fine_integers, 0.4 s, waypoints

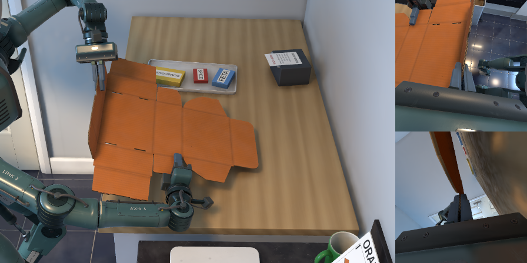R 605 -107 84, -6 100 1, -22 0 -98, 3. L 381 63 202, 10 -64 -77, -99 -1 -12, 3. Base. Camera 627 -1321 1187, 2 77 -64, 100 0 3
60517,-10702,8436,-15572,1286,2173,255,38064,6331,20217,18273,-18916,7839,263,0,0,0

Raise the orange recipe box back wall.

60824,-10750,9857,-15521,-3618,-2614,4,38452,6332,16547,18143,-19275,8200,0,0,5,0
